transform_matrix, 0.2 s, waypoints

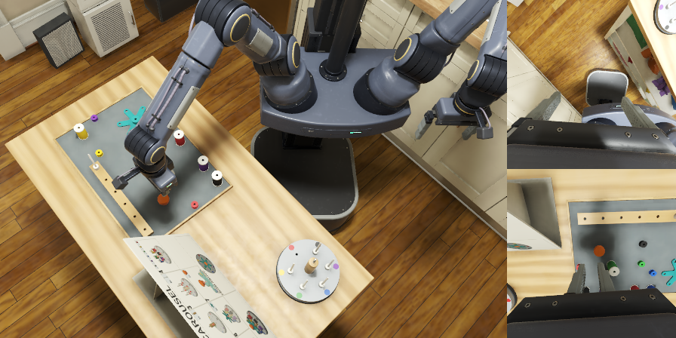R 409 -503 151, 0 0 -100, -72 -69 0, 22. L 319 204 294, 0 0 -100, 0 -100 0, 110. Base. Camera 874 -314 1185, -45 5 -89, 1 100 5
right matrix: 0.691 -0.723 0.001 0.409 -0.723 -0.691 0.004 -0.503 -0.002 -0.004 -1.000 0.151; gripper: 0.022
left matrix: 1.000 -0.001 0.001 0.319 -0.001 -1.000 -0.001 0.204 0.001 0.001 -1.000 0.294; gripper: 0.110
base: 0.000 0.000 0.000

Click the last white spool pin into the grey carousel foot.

right matrix: 0.690 -0.724 0.000 0.381 -0.724 -0.690 0.000 -0.554 0.000 0.000 -1.000 0.149
left matrix: 1.000 -0.001 0.001 0.319 -0.001 -1.000 0.000 0.204 0.001 0.000 -1.000 0.294
